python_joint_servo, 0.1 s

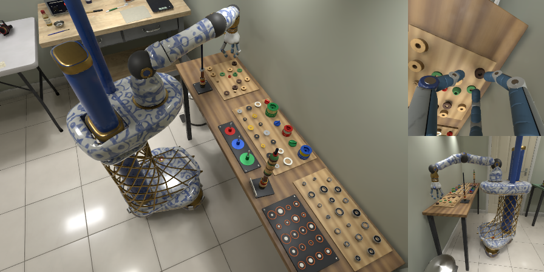R joints 14 75 56 61 -62 68 61, 667 108 863, 5 -2 -100, 92 -38 6, 39, tips 0 -32 146, 22 13 146, -22 13 146. Torso joints 587. Base. Camera -251 -774 1760, 37 46 -81, 77 -63 -1
arm.servo_j([0.237, 1.316, 0.975, 1.069, -1.083, 1.180, 1.059])
arm.gripper.move(0.039)
arm.move_thumb(0.000, -0.032, 0.146)
arm.move_index(0.022, 0.013, 0.146)
arm.move_middle(-0.022, 0.013, 0.146)
torso.move(0.587)
base.move(0.000, 0.000, 0.000)

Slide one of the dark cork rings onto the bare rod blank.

arm.servo_j([0.219, 1.374, 0.970, 0.958, -1.080, 1.184, 0.950])
arm.gripper.move(0.029)
arm.move_thumb(0.000, -0.025, 0.145)
arm.move_index(0.016, 0.009, 0.144)
arm.move_middle(-0.016, 0.009, 0.144)
